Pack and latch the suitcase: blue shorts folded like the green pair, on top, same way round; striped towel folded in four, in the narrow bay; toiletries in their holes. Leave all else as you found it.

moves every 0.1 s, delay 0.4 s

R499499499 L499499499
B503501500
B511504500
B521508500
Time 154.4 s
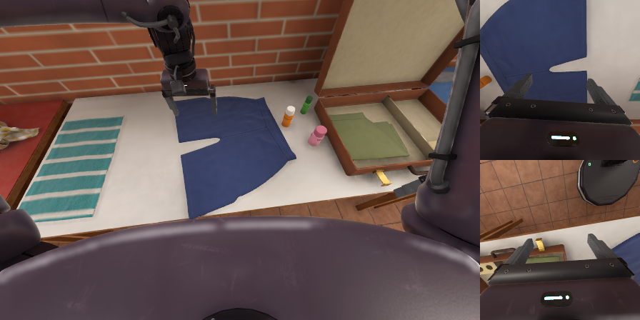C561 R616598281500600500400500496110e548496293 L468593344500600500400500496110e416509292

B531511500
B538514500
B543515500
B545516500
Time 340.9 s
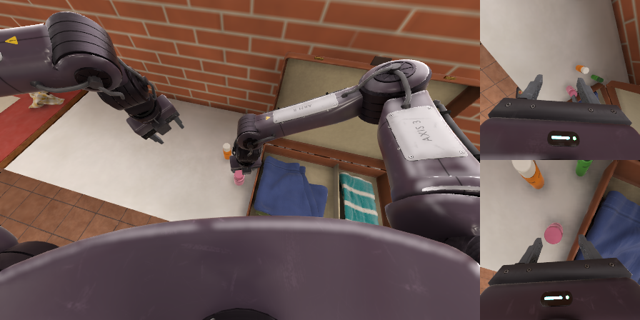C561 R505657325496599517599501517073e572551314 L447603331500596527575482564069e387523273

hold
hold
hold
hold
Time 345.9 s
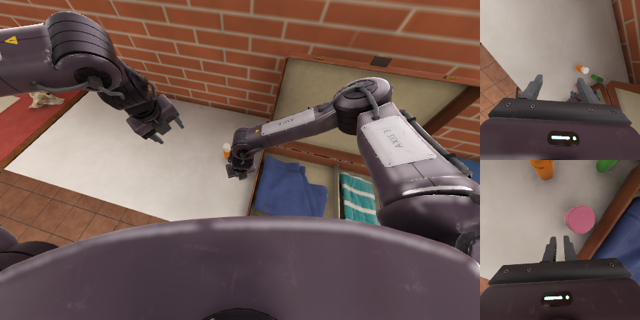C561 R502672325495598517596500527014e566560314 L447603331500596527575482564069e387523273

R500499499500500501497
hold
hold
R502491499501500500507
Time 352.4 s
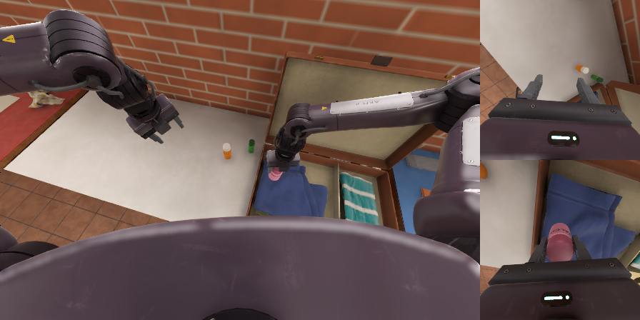C561 R545653319500600500600500501049e605544298 L447602331500596527575482564069e387522273

R543499477500512500500
R542500476500512500500e526508447
R541499477500512499500
R540499476500511499500
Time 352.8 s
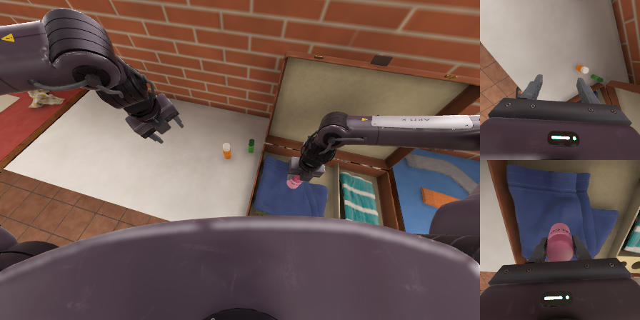C561 R564653310500600500598500482049e622547280 L447602331500596527575482564069e387523273

R539500476500511500500
R537500474500511500500
R537500474500511500500
R536500473500512500500
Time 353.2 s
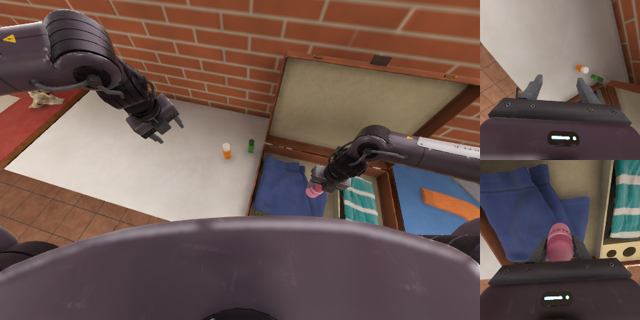C561 R580653301500600500594500467049e630549262 L447602332500596527575483564069e386523273

R536501472500512500500
R535501471500511499500e490502456
R535501471499511499500e490501459
R535501470500511500500e486499463
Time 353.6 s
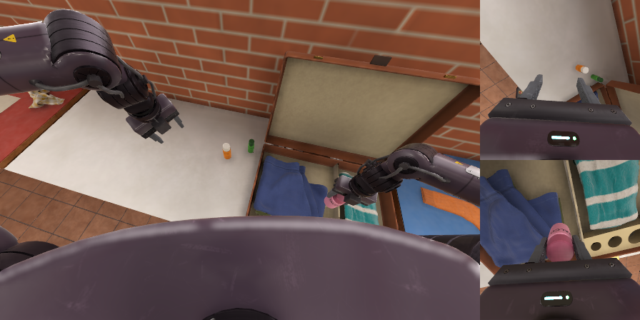C561 R599653289499600500586501449049e633551231 L447602332500596527575483564069e386522274

R534501469500511500500e486496464
R534502469500512500500e486496470
R534502468500512500500e486496474
R534502468500511499500e486497477
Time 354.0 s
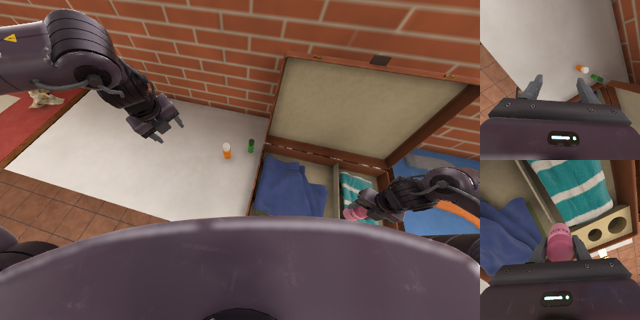C561 R615654277499600500576501435049e628551212 L447602332500596527575483564069e386522274

R532502468500511499500e487497480
R528502470500510500500e489499485
R524501474500509500500
R518500480500507499500
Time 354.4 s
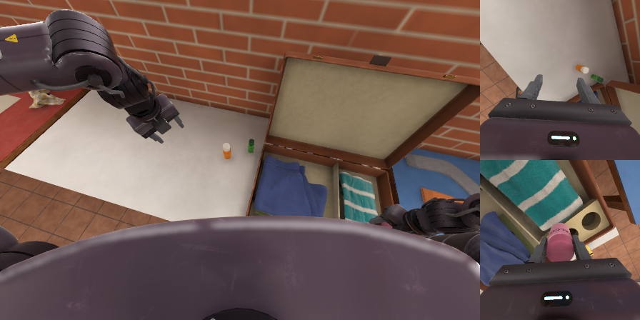C561 R629655265499600500565501424049e623550202 L447602332500596527575483564069e386522274

R512500486499505499500
R506500492
hold
hold
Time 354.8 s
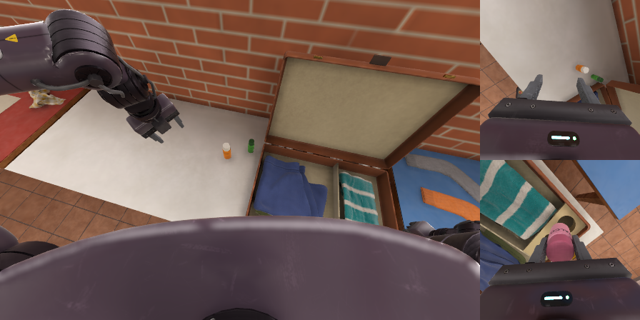C561 R641656253500600500553500415049e617549194 L447602332500596527575483564069e386523274

hold
hold
hold
R498499500
R497499500
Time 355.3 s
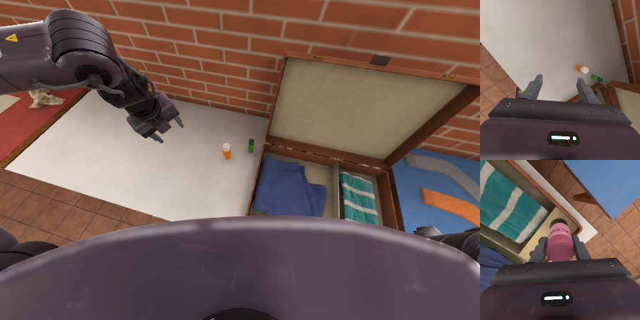C561 R643657250500600499551499414049e617548194 L447602332500596527575483564069e386522274

hold
hold
hold
R499503499501500500500
R499508500
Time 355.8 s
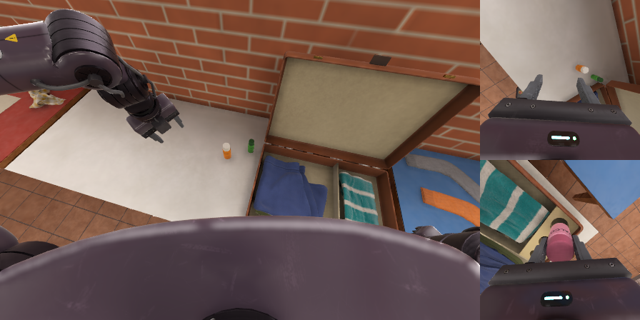C561 R643657251500600499551499414049e617548194 L447602332500596527575483564069e386522274

R499509500
R500509500
R500509500e502507503
R499509500
R499505500
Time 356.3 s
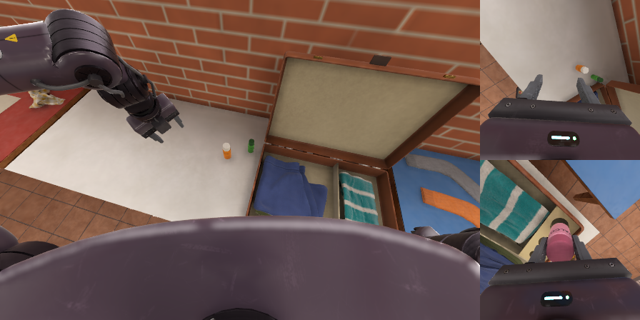C561 R643659251500600500551500414049e617549194 L447602332500596527575483564069e387522274

hold
hold
hold
R499500499
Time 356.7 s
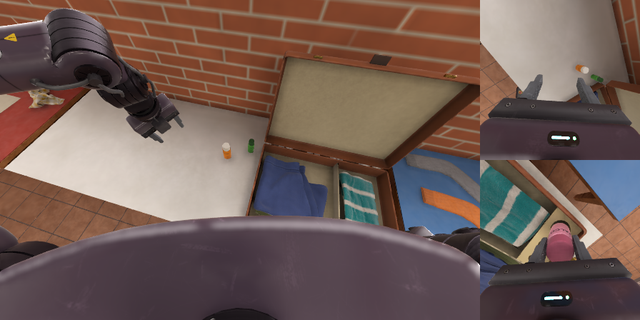C561 R643663251500600500551500414049e618551195 L447602332500596527575483564069e386522274

R499502499
R500503499
R499504499
R499504499
R499504499
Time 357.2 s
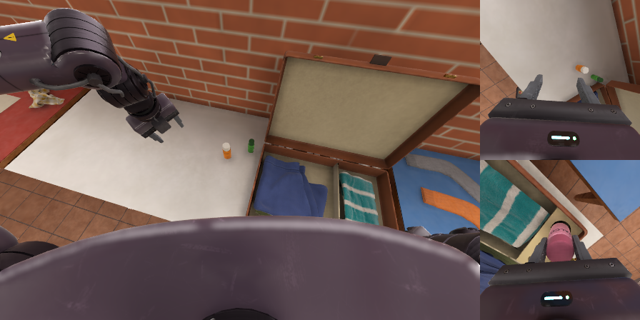C561 R643664251500600500551500414049e618551196 L447602332500596527575483564069e386522274

R499504500
R499504499
R499504499
R499504499
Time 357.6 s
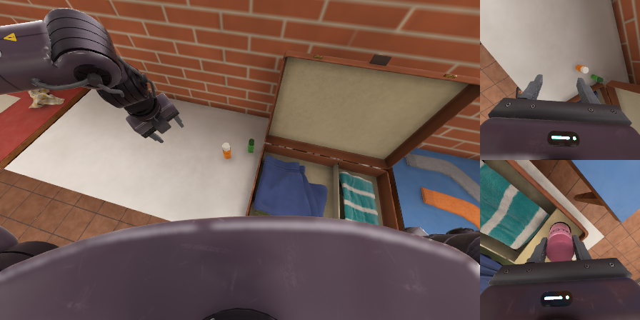C561 R643666251500600500551500414049e619552196 L447602332500596527575483564069e386522274

R499504499
R499504499
R499504499
R499504499
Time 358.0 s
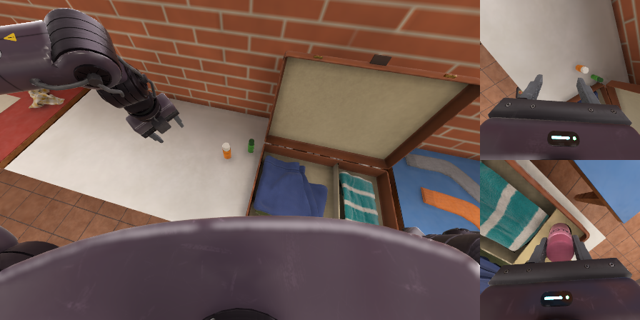C561 R643668251500600500551500414049e620552197 L447602332500596527575483564069e386522274

R499504499
R499504500e500505501
R499504500
R499504499
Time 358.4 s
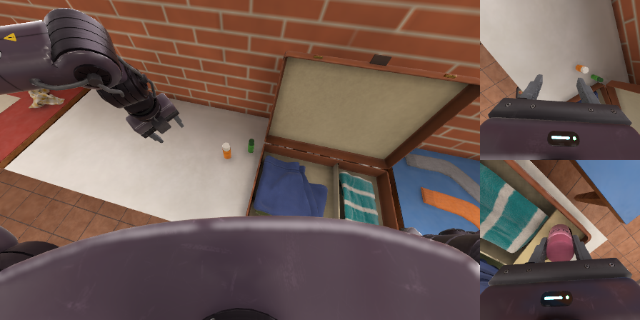C561 R643671251500600500551500414049e620553198 L447602332500596527575483564069e386522274

R499504499
R499503499
R499504499
R499504499
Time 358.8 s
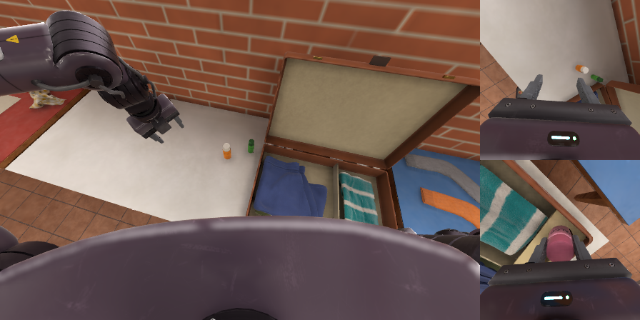C561 R643674251500600500551500414049e620555199 L447603332500596527575483564069e386523274

R499499499
hold
hold
hold
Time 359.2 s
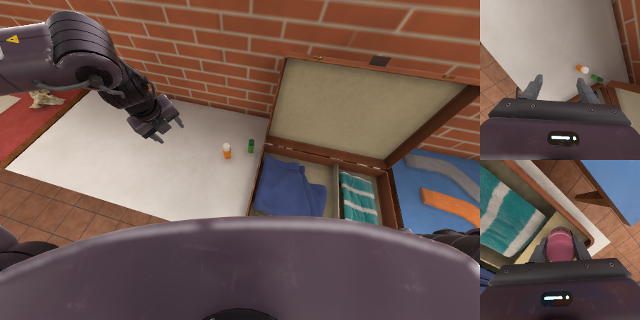C561 R643675251500600500551500414049e621556200 L447603332500596527575483564069e387523274

hold
hold
R499499499500499500510
R499499499500499500509
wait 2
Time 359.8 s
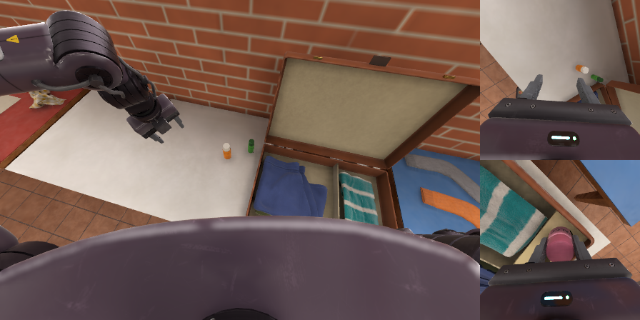C561 R643675251500600500551500414049e621556200 L447603332500596527575483564069e387523274

hold
hold
hold
hold
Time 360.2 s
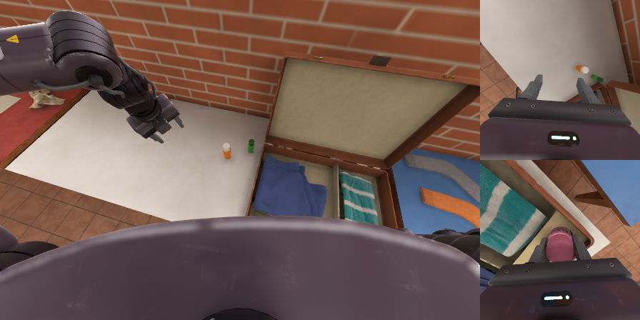C561 R643675251500600500551500414058e621556200 L447603332500596527575483564069e386523274

R499486499
R499472499
R499464499e492488487
R497463501500499500500
R485471511500496501500
R472482522500492501500
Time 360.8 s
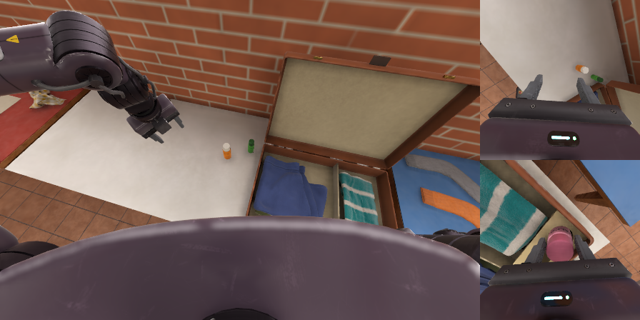C561 R643673251500600500551500414058e620555199 L447603332500596527575483564069e386523274

R464490530500489500500e509501511
R461494533500489500500e512506518
R461496534500488500500e516506525
R462497532500487500503e517506529
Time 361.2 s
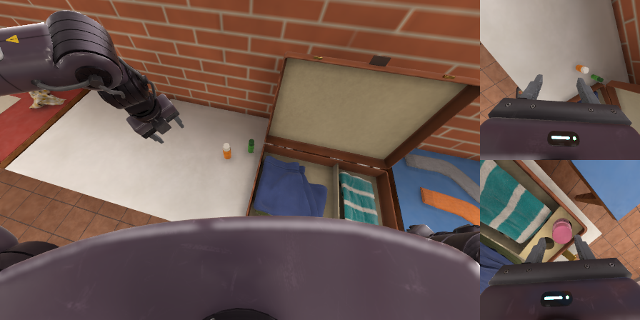C561 R640659254500600500554500416058e618549195 L447602332500596527575483564069e387523274

R463497531500487500500
R464496531501488500500
R464497532501488500500
R463497532500487500505
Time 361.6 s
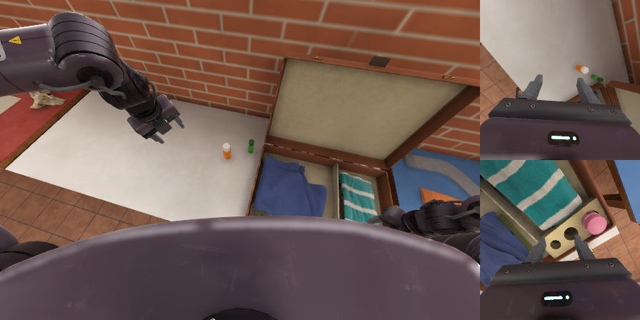C561 R624656268500600500567500426058e623551203 L447603332500596527575483564069e387523274

R463497531500487500500
R463498531500487500500
R462498530500487500500
R462498529500488500500
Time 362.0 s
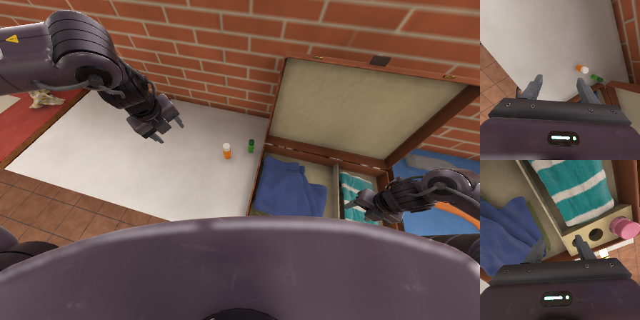C561 R608655282500600501580500440061e630552219 L447602332500596527575483564069e387523274

R462498528501488501500
R461498527501488501500e485494558
R460499526500489500500e481494559
R460499527500490500500e475497555
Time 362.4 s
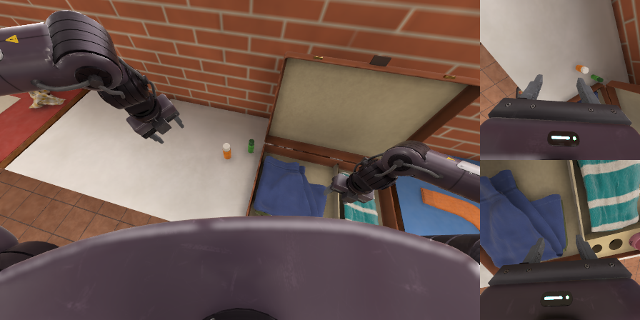C561 R592654296500600500590500457063e633551244 L447603332500596527575483564069e387523274

R460499526500490500500e473499550
R460499526501491500500e471499546
R460499525501491500500e469500542
R460499524500490500500e465500539
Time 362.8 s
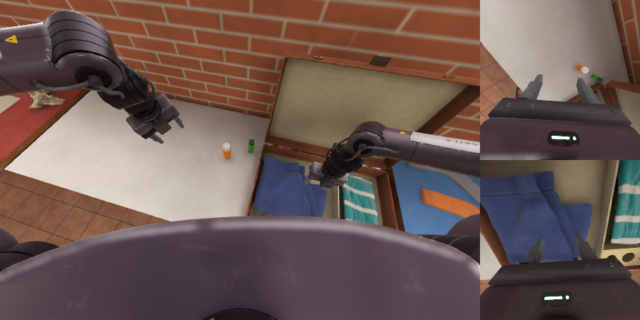C561 R575654308500600500597500474063e628549269 L447602332500596527575483564069e387523274

R460500525500490500500
R459500525500491501500
R459500525501491501500
R460501524501491500500
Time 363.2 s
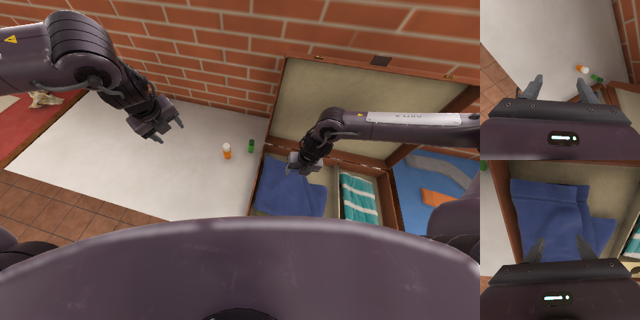C561 R558654320500600500599500488063e615548289 L447602331500596527575483564069e387522273

R460501524500491500500
R459501524500491500500
R458501523501491500500
R459501523501490500500e451500514
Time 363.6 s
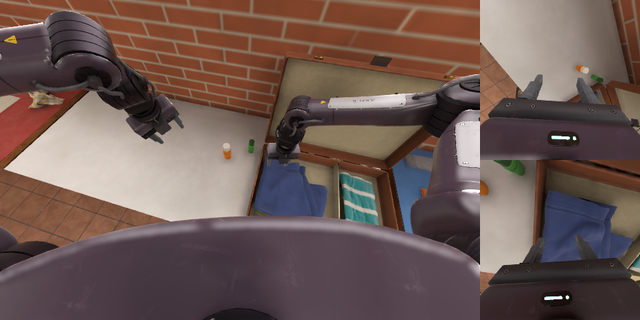C561 R540654331499600500600501503063e599549303 L447603331500596527575483564069e387523273

R459501523500490500500e449501510
R458501522501491501500
R458502521501491501500
R460502521500491500500
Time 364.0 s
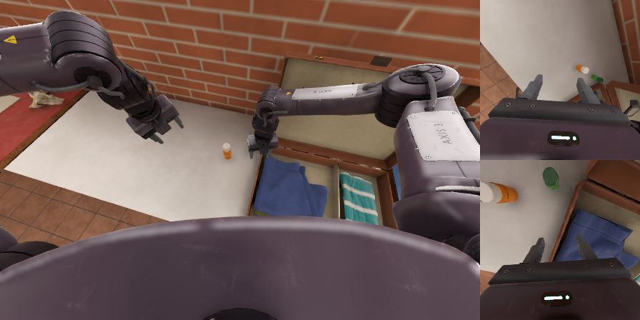C561 R522655342500600500599500517063e580551312 L447603331500596527575483564069e387523273

R463502518500492500500
R468502516501493500500
R477501511501495500500
R484500507501496500500
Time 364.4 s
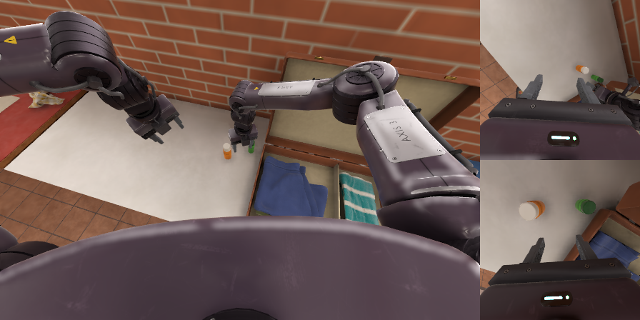C562 R503656352499600500595501531063e559553315 L447603331500596527575482564069e387523273

R493499503
hold
R503499499
hold
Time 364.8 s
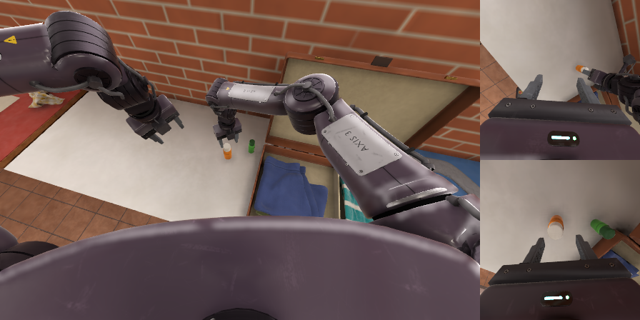C562 R488658360500600500591500542063e535558310 L447603331500596527575482564069e388522273

R502500498
R501503497
R501508497500500501497
R502514497
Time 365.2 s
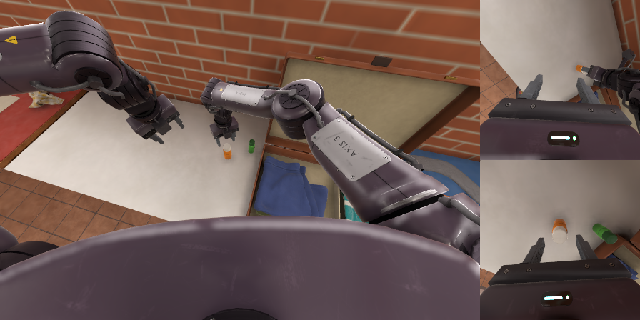C561 R486658361500600500590500543063e533558309 L447603331500596527575482564069e388522273

R503519497500500500500
R503521497
R501519497500500500495
R501511498500500500495
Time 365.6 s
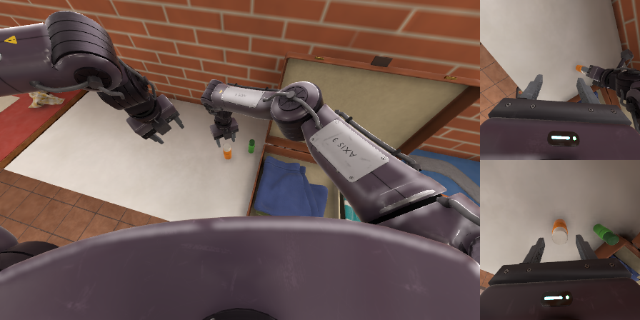C561 R486660361500600500590500543063e533559309 L447603331500596527575482564069e388522273

hold
hold
hold
hold
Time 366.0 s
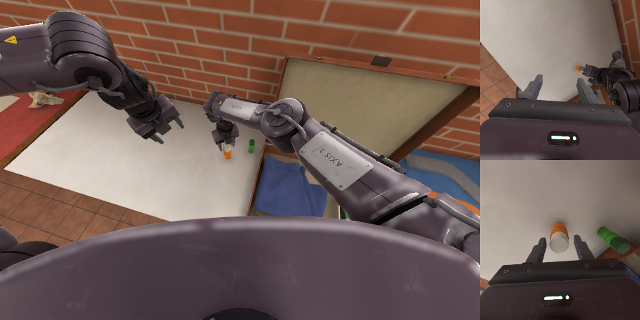C562 R486669360500600500590501543056e527567305 L447603331500596527575482564069e387522273

hold
hold
hold
R502501496 L501501499
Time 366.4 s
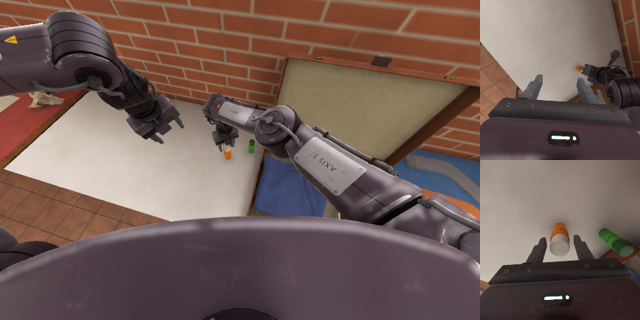C561 R486670361500600500590500543055e526568304 L447603331500596527575482564069e388522273

R503506496e502508501 L501507499e501509502
R503512497e503513502 L501513499e501515501
R503512498e500515500 L502512499e501515501
R502506498 L502506499
R502500497 L501501498
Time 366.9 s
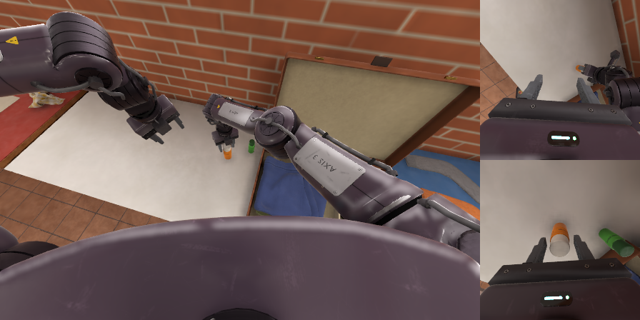C561 R486670361500600500590500543055e525568304 L447603331500596527575482564069e388522273

hold
hold
hold
R503499496500500500495
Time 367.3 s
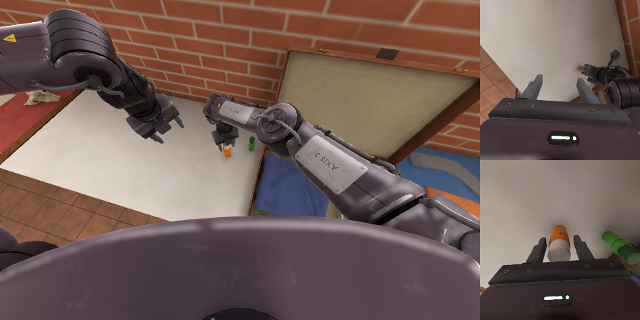C562 R486670361500600500590500543055e526568304 L447602331500596527575483564069e388522273

R503499494
hold
hold
R501498497501500500496
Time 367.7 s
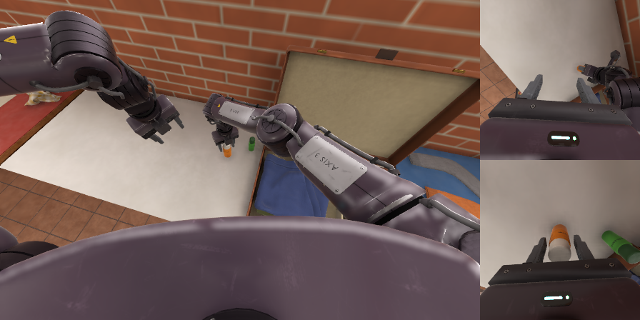C561 R486670361500600500590500543055e526568304 L447603331500596527575482564069e388522273

hold
R503499498500500500496
R503499498
R502499497500500501496
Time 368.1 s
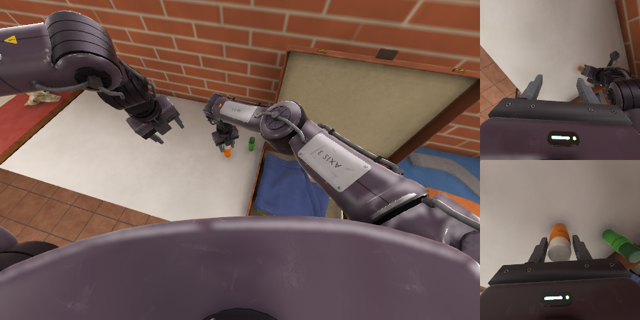C561 R486670360500600500590500543046e528567305 L447603331500596527575482564069e387522273

hold
hold
hold
R502498497500500500495
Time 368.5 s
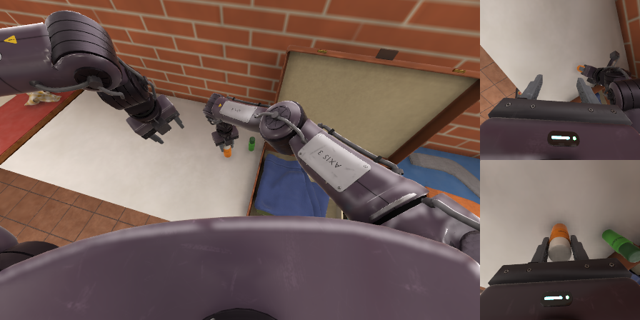C561 R486670360500600500590500543040e528567305 L447603331500596527575482564069e388522273

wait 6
R502488498
R502476498
R503466497500501500500
R507461494
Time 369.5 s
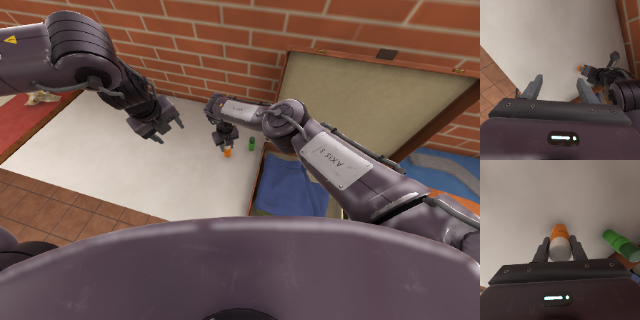C561 R486670360499600500590501543039e529566306 L447603331500596527575482564069e387522273

R518463489500503499500
R529469482500506499500
R535478477499507500500
R538487475499508500500
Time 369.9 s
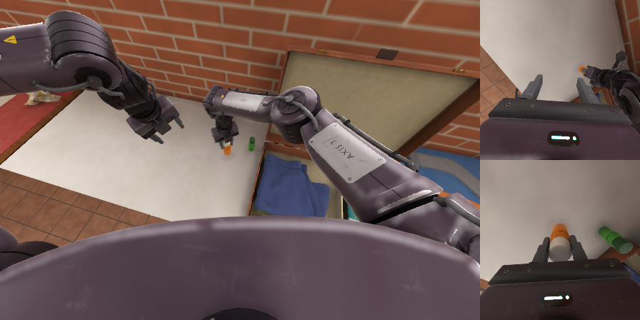C562 R487659359499600500591500542039e537556311 L447603331500596527575482564069e388522273

R538495476500509500500
R537497477500510500500
R537498476499510500500
R539498476499510500500
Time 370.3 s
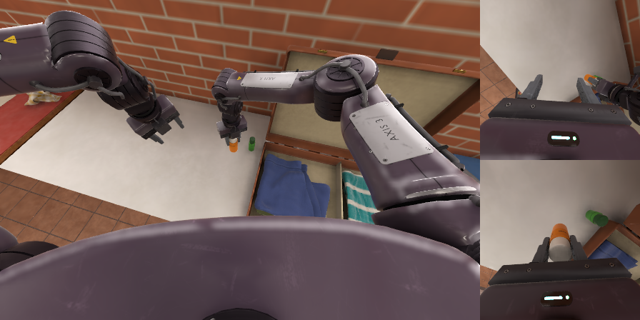C561 R499647352500600500594500534039e559548315 L447603331500596527575482564069e387522273

R540499476500510500500
R541499475500510500500
R541499475500510500500
R541498475500510500500e538497480 Le501500502
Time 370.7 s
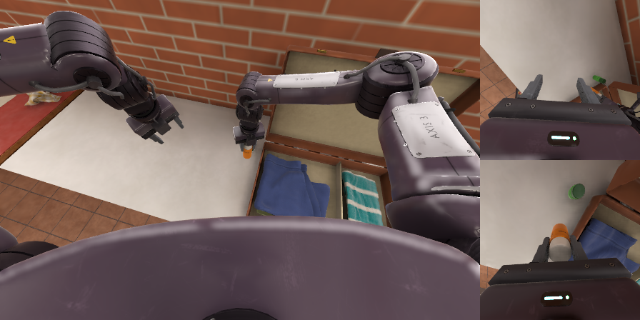C562 R513646343500600500598500521039e574548313 L447603331500596527575482564069e387523273

R541498475499510500500e535495478
R541499475499510500500e537499474
R541499475500510500500e535502471
R540499474500510500500e534500467
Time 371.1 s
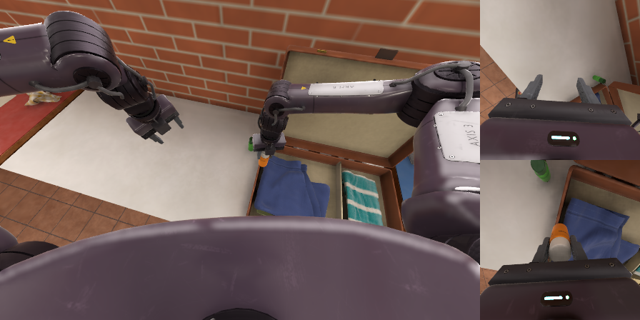C561 R530646333500600501600500506039e593548307 L447603331500596527575482564069e387523273

R540499474500510500500
R540499474500510499500
R539499474500510499500
R538499473500510500500
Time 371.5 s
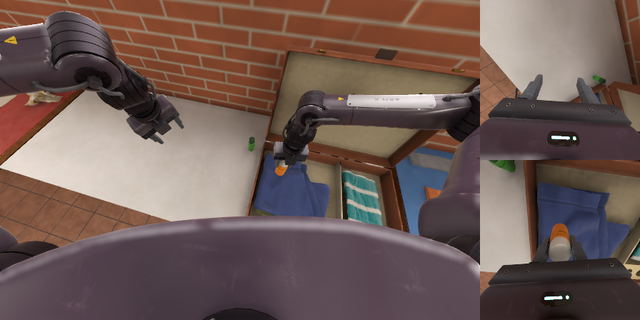C561 R548646322500600500600500490039e610547295 L447603331500596527575482564069e387523273

R537499473500510500500
R535499473500510500500
R534500473499512500500
R534500473499514500500
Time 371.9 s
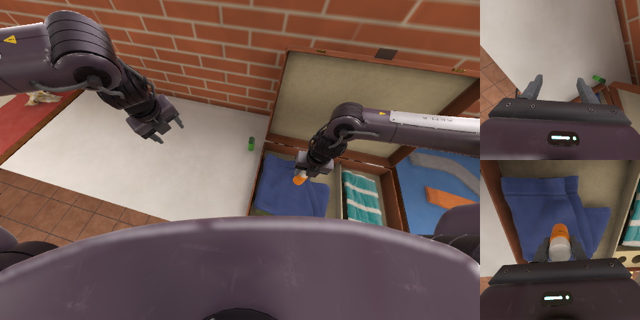C561 R568645310500600500596500473039e627548271 L447602331500596527575482564069e387523273

R533500473500515499500
R532500471500515499500
R531501470500515500500
R530501470500515500500
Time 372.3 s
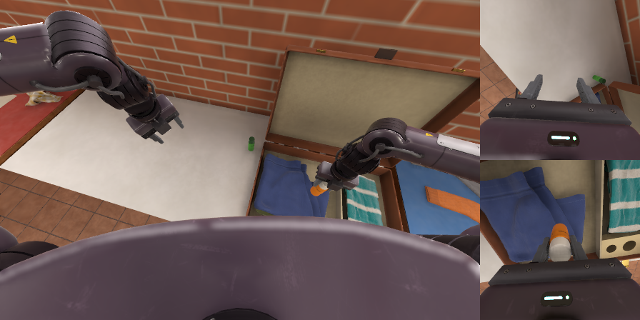C561 R581645300500600500591500459039e632550254 L447602332500596527575483564069e386523273

R530501469500515500500
R530501469500515500500
R529502469500515499500
R528502468500515499500
